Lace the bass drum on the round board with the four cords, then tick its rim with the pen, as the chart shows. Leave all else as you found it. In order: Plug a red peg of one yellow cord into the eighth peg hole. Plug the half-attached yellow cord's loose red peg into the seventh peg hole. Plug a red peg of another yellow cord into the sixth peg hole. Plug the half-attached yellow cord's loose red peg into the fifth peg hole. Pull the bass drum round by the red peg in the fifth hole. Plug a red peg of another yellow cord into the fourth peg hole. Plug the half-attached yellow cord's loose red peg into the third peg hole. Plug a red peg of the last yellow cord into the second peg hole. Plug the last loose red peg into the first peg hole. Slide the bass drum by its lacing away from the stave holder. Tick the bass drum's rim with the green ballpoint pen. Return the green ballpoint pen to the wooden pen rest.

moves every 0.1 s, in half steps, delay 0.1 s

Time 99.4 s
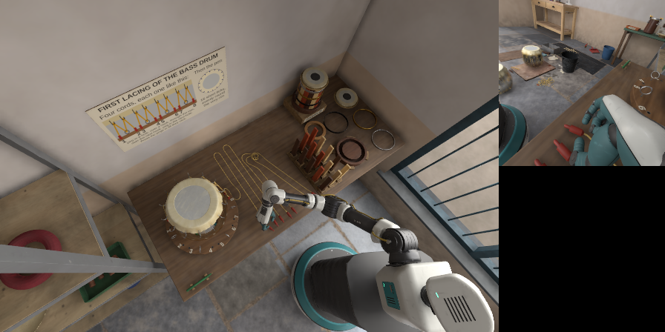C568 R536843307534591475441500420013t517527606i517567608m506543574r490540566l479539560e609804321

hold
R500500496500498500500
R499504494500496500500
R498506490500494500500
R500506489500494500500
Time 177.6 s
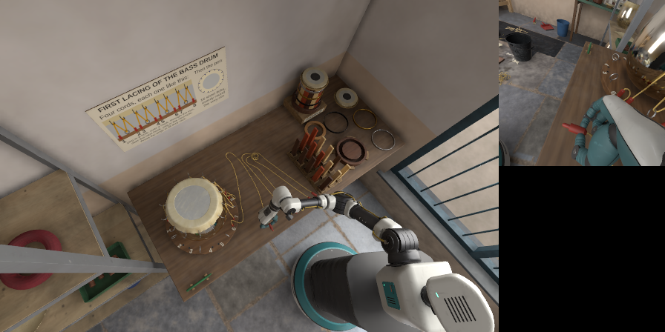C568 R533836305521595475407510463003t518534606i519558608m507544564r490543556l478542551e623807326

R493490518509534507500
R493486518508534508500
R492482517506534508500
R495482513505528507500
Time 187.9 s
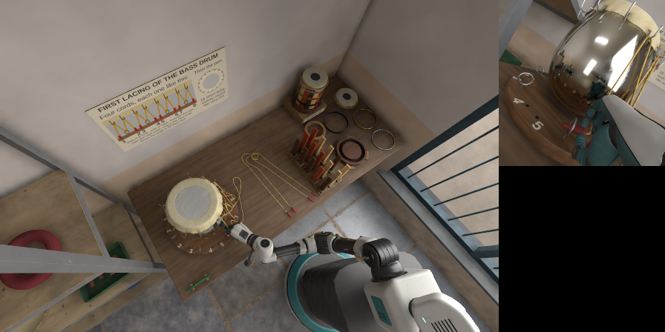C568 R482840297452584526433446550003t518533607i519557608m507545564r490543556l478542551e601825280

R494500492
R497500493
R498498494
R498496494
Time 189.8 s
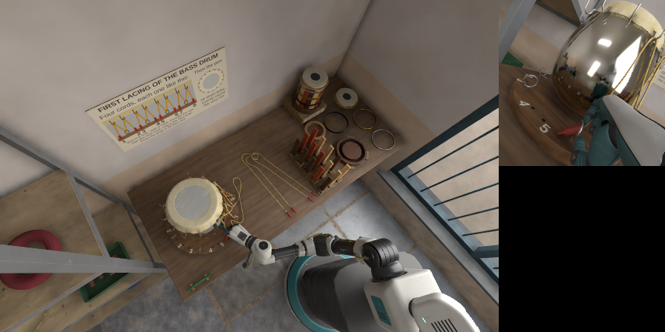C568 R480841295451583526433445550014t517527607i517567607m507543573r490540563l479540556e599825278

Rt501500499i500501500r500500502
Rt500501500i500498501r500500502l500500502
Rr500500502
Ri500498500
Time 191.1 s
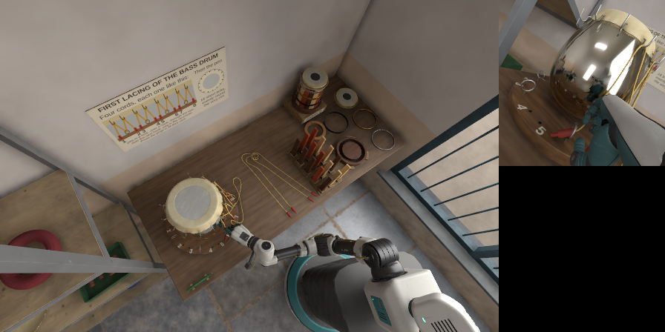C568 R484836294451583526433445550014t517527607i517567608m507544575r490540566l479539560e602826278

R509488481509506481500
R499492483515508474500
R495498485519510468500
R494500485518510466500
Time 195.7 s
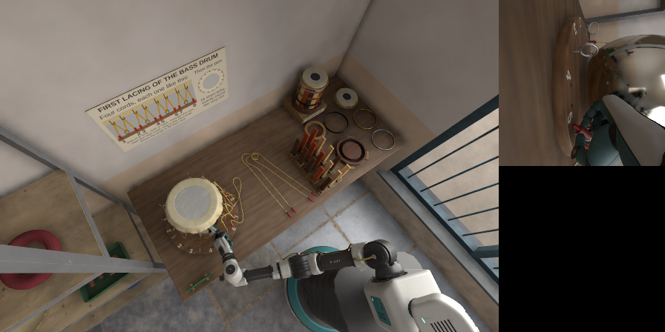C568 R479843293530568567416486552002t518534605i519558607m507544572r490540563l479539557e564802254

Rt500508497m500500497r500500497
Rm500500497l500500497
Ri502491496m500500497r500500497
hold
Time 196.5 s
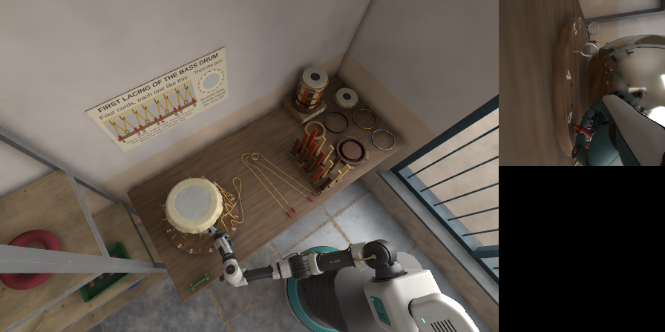C568 R479843293530568567416486552002t518534606i519557608m507544565r491541558l479540552e564802254

R500494496496498506500
R499494494493498509500
R499494492490500513500m500501499r500502499l500501499
R496492491487500516500
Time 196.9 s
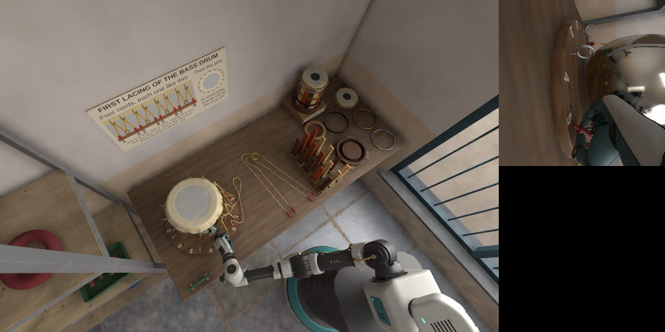C568 R478843292526572564416483552002t518534606i519557608m507544563r490542556l478541551e566804254

R497494488486500517500
R497492488486500517500
R494492487486500519500
R494490485485500520500
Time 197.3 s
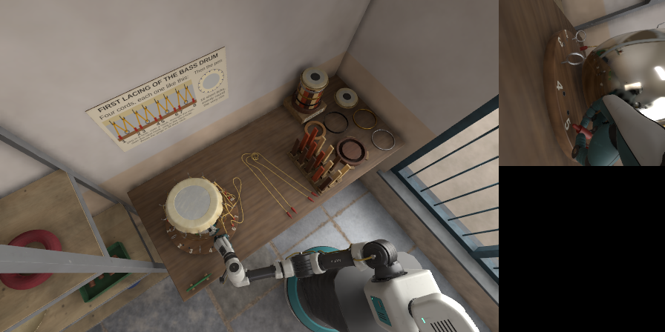C568 R476843289516581556418479554002t518534606i519557608m507545562r490543556l478542551e569807255

R492486482482498525500
R493482479481496528500
R495478478478496529500
R498472479478498529500
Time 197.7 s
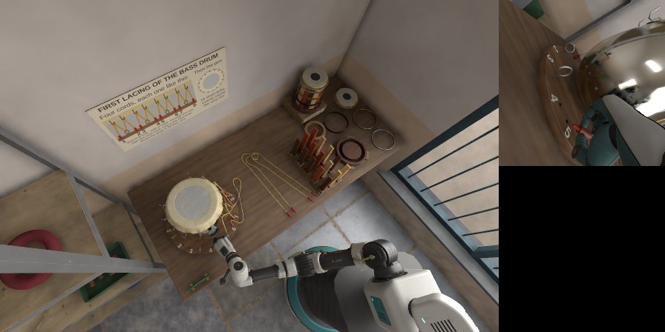C568 R474841285499589545422472556002t518534606i519557608m507545562r490543556l478542551e573812256

R500466480476500530500
R503468481479500527500
R504474485483498521500
R504482489488498514500
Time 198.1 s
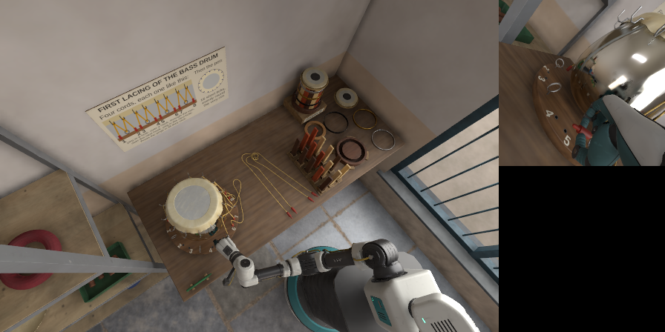C568 R473835281482593531427466560002t518534606i519557608m507545562r490543556l478542551e578815257

hold
hold
hold
hold
R506478499497504503500
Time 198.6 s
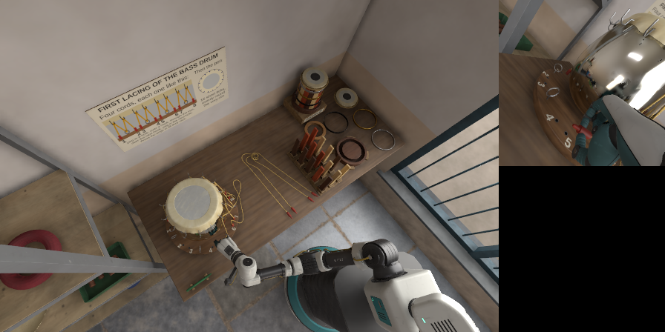C568 R473835280480594529428466560002t518534606i519557608m507545562r490543556l478542551e579816258

R512458502496508506500t501507497
R519432503494514511500
R523414503491516515500
R522404501492518517500
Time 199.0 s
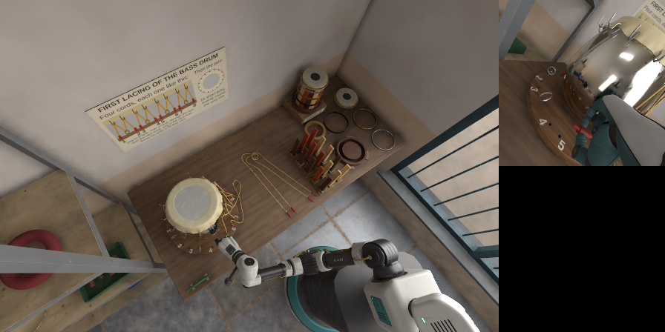C568 R475826281476593527434464566002t518534606i519557608m507545562r490543556l478542551e579816258

R518402501491516515500
R513402501492516512500
R510400502492514512500
R509398500494514511500
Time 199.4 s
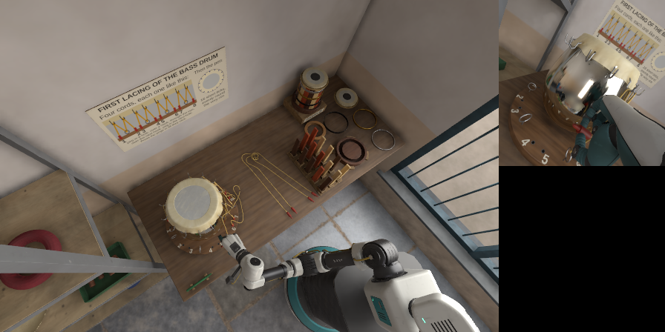C568 R478806281470592524446463576003t518534606i519557608m507545562r490543556l478542551e574812256

R507398501494512511500
R503392503494512511500
R500388504495510509500
R496386506496508506500
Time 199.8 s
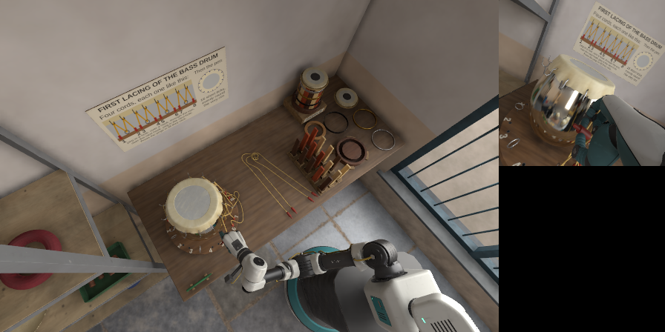C568 R478786282464591522456462582003t518534606i519557608m507545562r490543556l478542551e565803254

R492398512498508505500
R481428526498506505500
R467462540
R456490550
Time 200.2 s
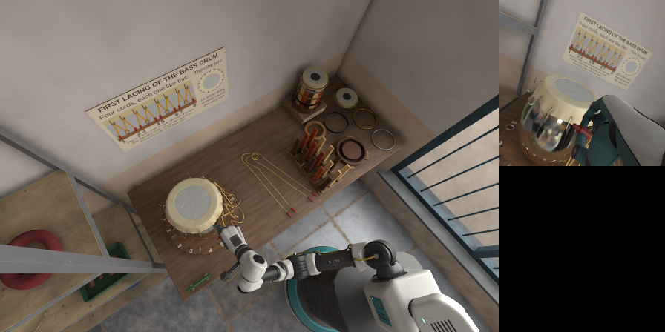C568 R475768286462590522461463584003t518534606i519557608m507545562r490543556l478542551e556792256

R453502553
R454504550i501490494
R457500541
R459498520
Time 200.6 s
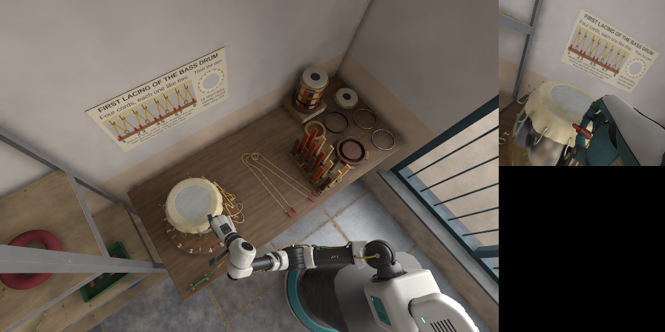C568 R465769296462590522461463584002t518534606i518557608m507545562r490543556l478542551e553787263

R462498497
R470500476
R481500460
R498504446
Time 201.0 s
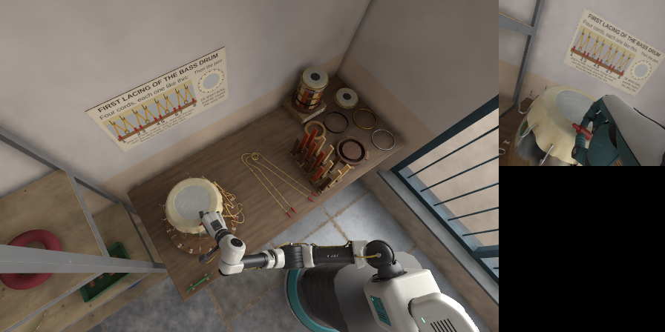C568 R457770295462590522461463584002t518534606i518557608m507545562r490543556l478542551e551782260

R515508439
R525522437
R527530441
R527542447500498500500
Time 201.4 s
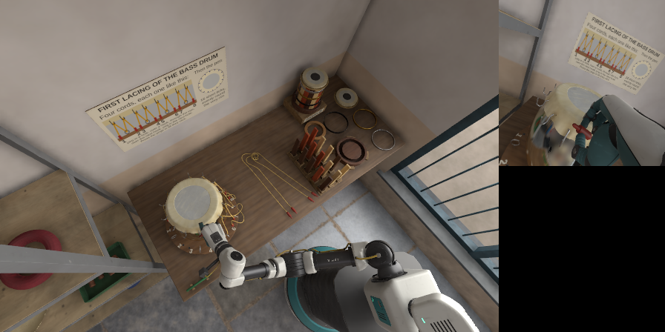C568 R460773283462590522461463584002t518534606i518557608m507545562r490543556l478542551e554788253

R524544455501496497500
R518540466504488489500
R509526476506478484500
R506518484507472482500
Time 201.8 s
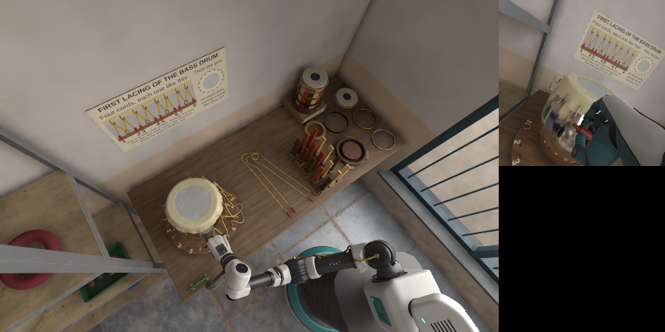C568 R464782275464591522455463581002t518534606i518557608m507545562r490543556l478542551e558794249

R503514488507470482500
R503508492505480487500
hold
hold
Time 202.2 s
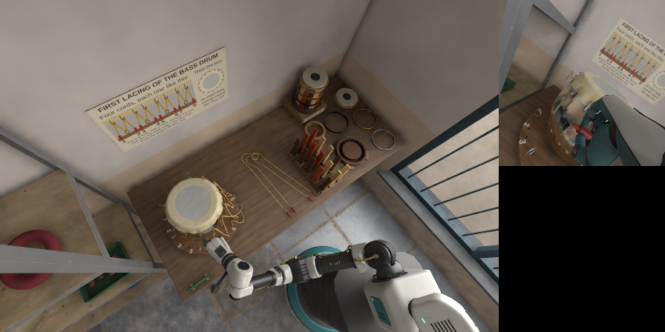C568 R464786273471593520438465571002t518534606i518557608m507545562r490543556l478542551e559795250

R502494499
hold
hold
hold
R502504495505488491500
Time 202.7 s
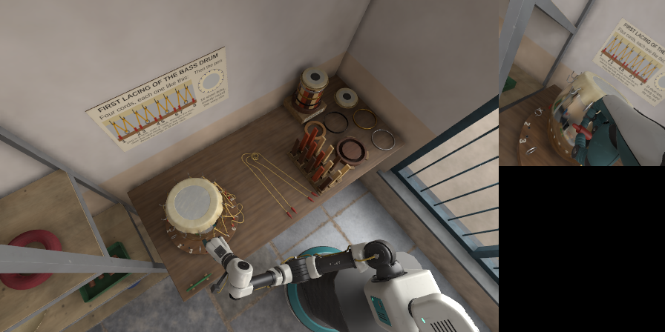C568 R464785273471594520438466571002t518534606i518557608m507545562r490543556l478542551e559795250

R502510490508476483500
R503514488508468479500
R503514488508468479500
R503514488510468478500
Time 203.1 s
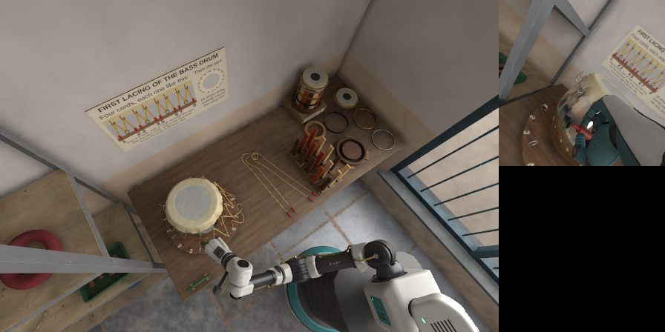C568 R464788272478595520424470557002t518534606i518557608m507545562r490543556l478542551e559795251

R502514488510470478500t501507498i502490493
R502512488508470479500
R503514488508468479500
R503514488508468479500
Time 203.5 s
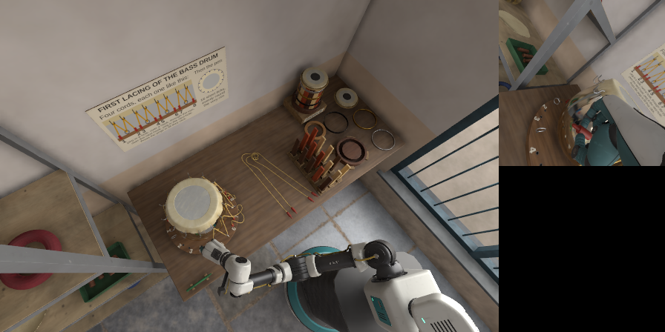C568 R465792270488597523409480537003t519533607i518557607m507545562r490543556l478542551e558794252

R503514488508468479500
R502514488508470479500
R503518488510470478500
R503524486516476482500
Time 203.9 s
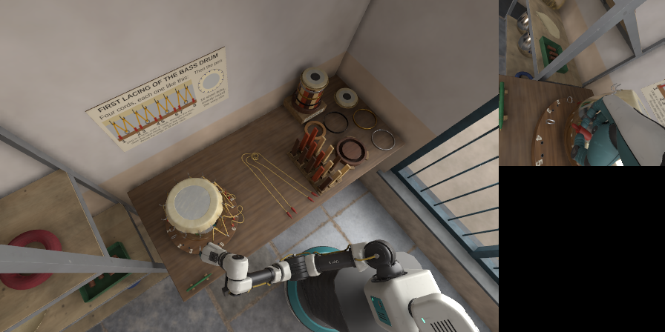C568 R465796268498596528401493515003t519533607i519557607m507545562r490543556l478542551e557793252

R502534484522482486500
R503546481529492492500
R502556480535496496500
R503562481539500499500
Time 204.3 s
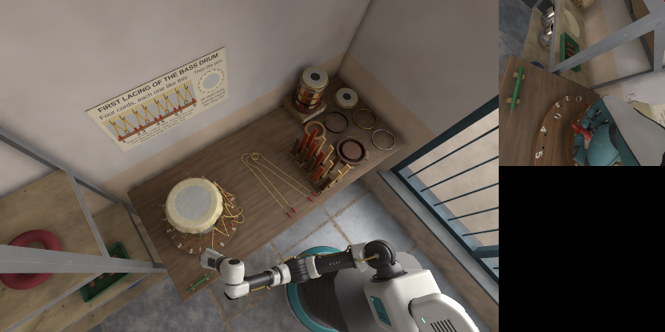C568 R465804266503590544400501504003t519533607i519557607m507545562r490543556l478542551e559795247

R502562484539500500500
R503560486537500499500
R502560488532500499500
R501560493526500500500
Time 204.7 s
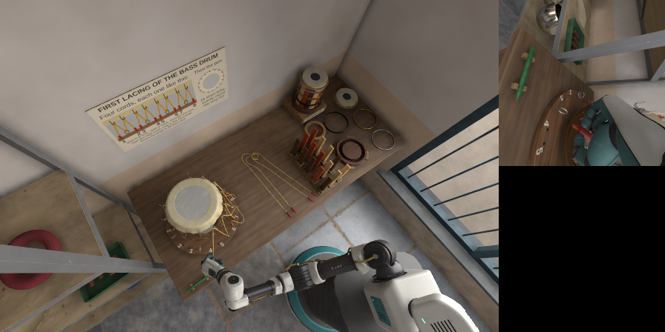C568 R465817263504575566400501505003t519533607i519557607m507545562r490543556l478542551e564799242

R502562495522498499500
R503558497522498499500
R504556498522500499500
R505552507520500500500
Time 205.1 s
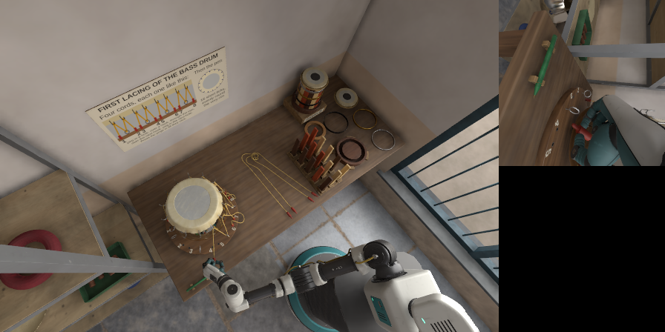C568 R465829263504563577400501504003t519533607i519557607m507545562r490543556l478542551e565800241

R505542515516500502500
R505528537513500501500
R508514553509500500500t500508496i502491495
R510506563506500499500
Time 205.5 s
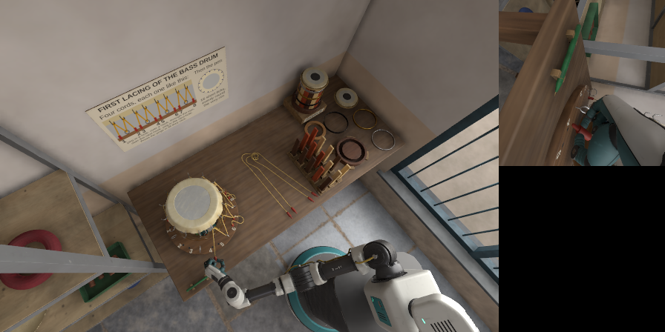C568 R466837268504554584400500504003t519533607i519557607m507545562r490543556l478542551e566802244

R509504566506500499500
R508504564506500499500
R509504561506500499500
R509502551506500499500
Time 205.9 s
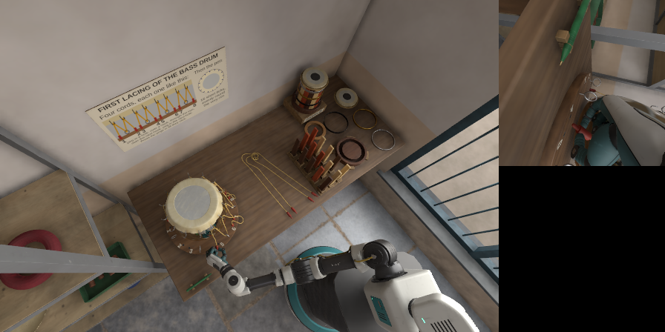C568 R467839282504551586400501504003t519533607i519557607m507545562r490543556l478542551e568806252

R507500536
R503498518503500501500
hold
hold
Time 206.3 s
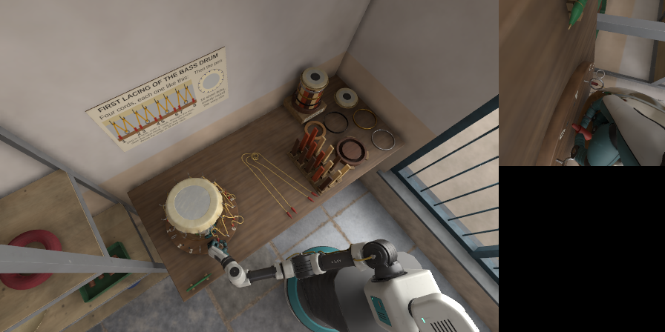C568 R468840289504549587400500504003t519533607i519557607m507545562r490543556l478542551e568807254

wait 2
R504498498501500502500t499506497i501492496
R506502498501504506500t499505498i501493497
R507506497501506508500t499504498i501494497
R506506498501504508500
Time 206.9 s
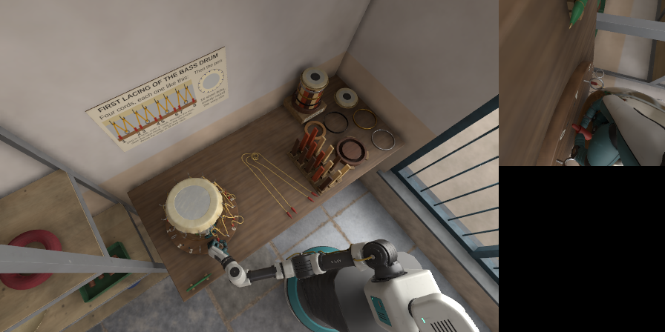C568 R468841288504548587400498506003t519533607i519557608m507545562r490543556l478542551e568807254

R505506496502502504500t499503499i500495497
R504504498501502502500
R503502497
Rt500503498m500500501
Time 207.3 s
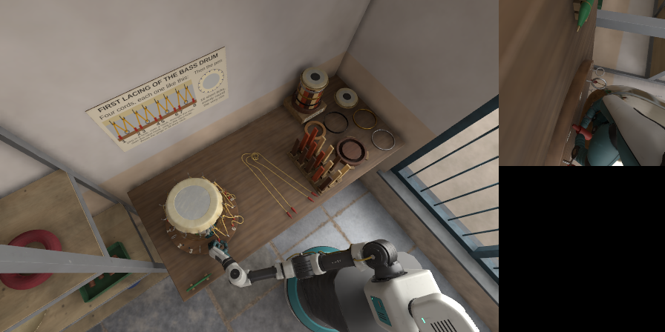C568 R468842288505548588400495508004t518533607i518557608m507545562r490543556l478542551e568807254

R502500495l500500501
R502498495i501496497r500500501
R503496492
R502496490m500500501
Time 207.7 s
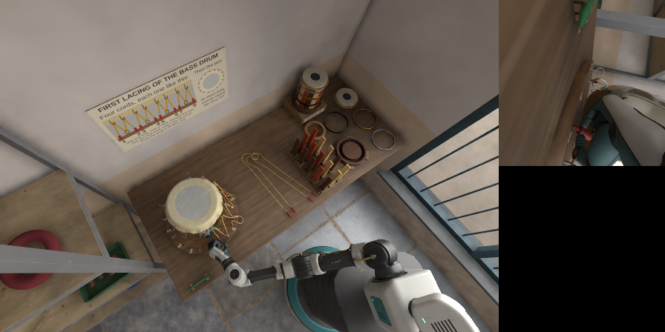C568 R468842288505548588400495508003t517533607i518557607m507545563r490543556l478542551e568806254

R502496490t502503499
R502494490
R503494492
R503494492
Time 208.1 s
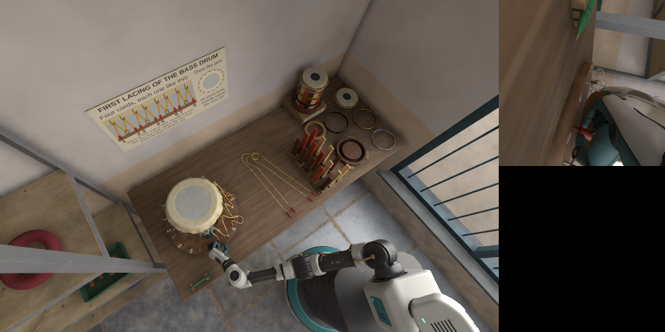C568 R468842286505548588400495508004t518533607i519557607m507545564r490543557l478542552e568806253

R502496495
R502498495
R503500497
hold
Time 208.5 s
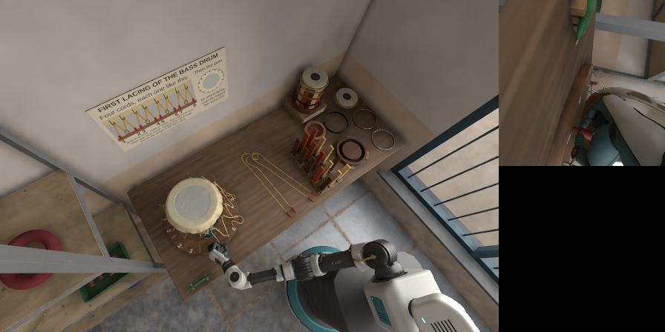C568 R468842285505548588400495508004t518533607i519557607m507545564r490543557l478542552e568806252

hold
hold
Rt500503498i500497499r500499500
hold
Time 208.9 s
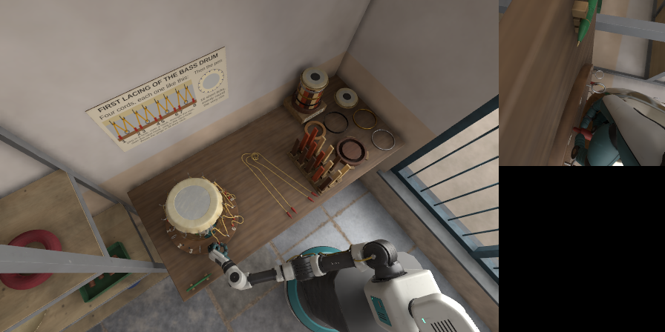C568 R468843285505548588400495508003t518533607i519557607m507545564r490543557l478542552e568806252

hold
hold
Rt501505498i501495498l501500500
R502494499i501494498m500500499r500501500
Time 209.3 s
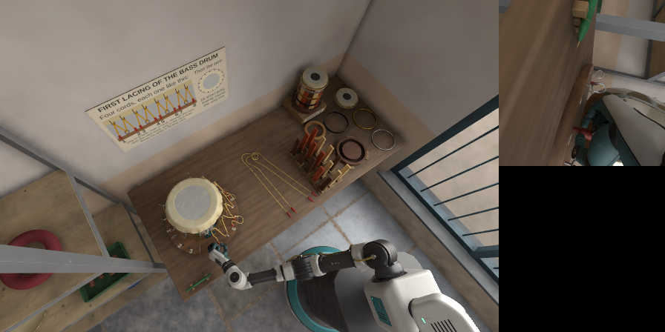C568 R468843285505548588400495508003t518533606i518557607m507545564r490542557l478542552e568806252

R503492501t500506497r500501499
Ri501494497l500500499
R502496504i501494497
R501500502
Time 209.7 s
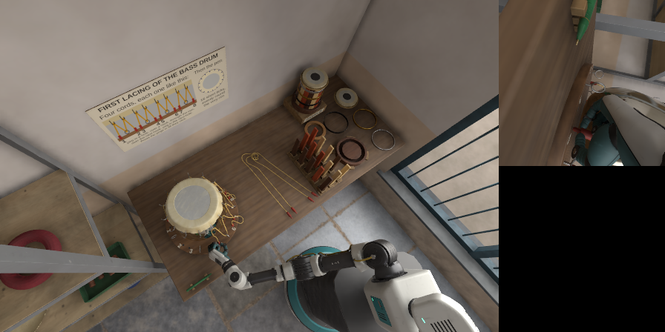C568 R468842285505548588400495508003t518534606i518557608m507545563r490543556l478542551e568806252

R502500499
R503500497
R503502497
R503504497
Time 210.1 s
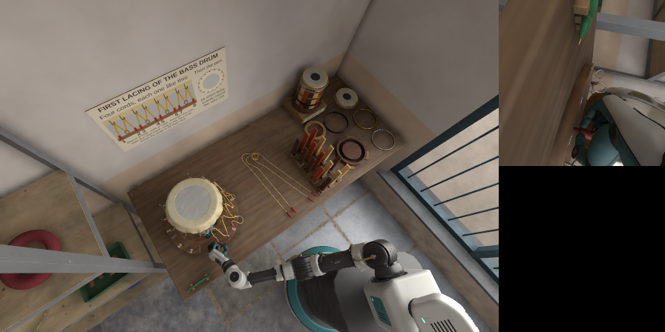C568 R468843285505548588400495508002t518534606i518557608m507545563r490543556l478542551e568806252

R502504495
R502504495
hold
hold
